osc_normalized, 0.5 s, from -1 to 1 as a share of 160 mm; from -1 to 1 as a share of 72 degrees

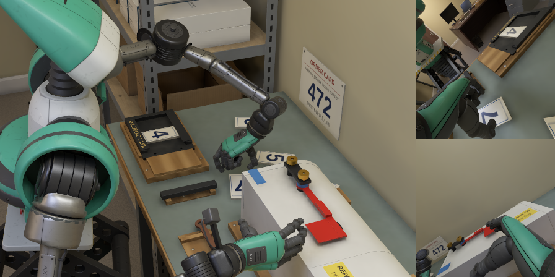R 435 -255 251, 33 90 -28, 94 -32 10, 96, tips 15 -12 123, 21 106 124, 4 106 125, -13 107 122, -28 104 102. L 456 219 49, 5 0 -100, 100 -7 5, 41, tips 15 -8 117, 15 -85 118, 6 -43 74, -10 -40 66, -22 -39 59. Base. Camera 154 -1291 1157, 12 83 -55, 99 -15 -1

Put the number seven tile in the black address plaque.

[0.000, 0.000, 0.000, 0.000, 0.000, 0.000, -1.00, 0.000, 0.000, 0.000, 0.000, 0.000, 0.000, 0.000, 0.000, 0.000, 0.000, 0.000, 0.000, 0.000, 0.000, 0.000, 0.036, -0.054, -0.098, -0.002, 0.025, -0.030, 0.16, 0.000, 0.000, 0.000, 0.000, 0.000, 0.000, 0.000, 0.000, 0.000, 0.000, 0.000, 0.000, 0.000, 0.000, 0.000, 0.000, 0.000, 0.000]
